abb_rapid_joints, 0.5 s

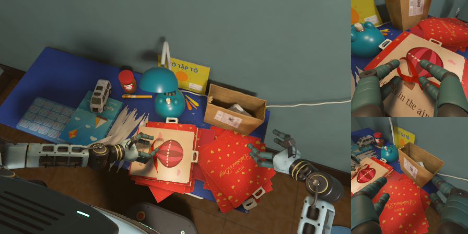R joints -11 35 15 109 -100 67 -143, 479 -290 236, 55 61 -57, 74 -67 0, 84, tips 19 -50 131, 19 50 131, -19 50 131, -19 -50 131. L joints 17 56 -75 109 -27 -17 160, 390 98 82, 58 -58 -58, -71 -71 0, 37, tips 19 27 131, 19 -26 131, -19 -26 131, -19 26 131. Torso joints 711. Camera 141 -125 987, 40 17 -90, 34 -94 -3
T_ROB_R: MoveAbsJ [-10.9,34.9,15.1,108.5,-100.4,66.5,-143.3], vmax, fine, tool0;
T_ROB_R: g_MoveTo 83.9;
T_ROB_R: Set_thumb [18.6,-50.3,131.2];
T_ROB_R: Set_index [18.6,49.8,131.2];
T_ROB_R: Set_middle [-18.6,50.4,130.8];
T_ROB_R: Set_ring [-18.6,-49.7,131.1];
T_ROB_L: MoveAbsJ [17.0,55.8,-74.7,109.4,-26.8,-16.8,160.0], vmax, fine, tool0;
T_ROB_L: g_MoveTo 36.9;
T_ROB_L: Set_thumb [18.8,26.7,131.2];
T_ROB_L: Set_index [18.6,-26.4,131.5];
T_ROB_L: Set_middle [-18.6,-26.4,131.0];
T_ROB_L: Set_ring [-18.6,26.2,131.0];
Set_torso [710.8];

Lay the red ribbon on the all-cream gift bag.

T_ROB_R: g_MoveTo 84.4;
T_ROB_R: Set_thumb [18.6,-50.5,131.2];
T_ROB_R: Set_index [18.6,49.9,131.0];
T_ROB_R: Set_middle [-18.6,50.5,130.7];
T_ROB_R: Set_ring [-18.6,-50.1,131.1];
T_ROB_L: MoveAbsJ [-6.2,74.8,-45.6,123.5,-19.0,-13.7,159.6], vmax, fine, tool0;
T_ROB_L: g_MoveTo 40.2;
T_ROB_L: Set_thumb [18.8,28.0,131.2];
T_ROB_L: Set_index [18.6,-28.4,131.3];
T_ROB_L: Set_middle [-18.6,-28.2,130.9];
T_ROB_L: Set_ring [-18.6,28.0,130.9];
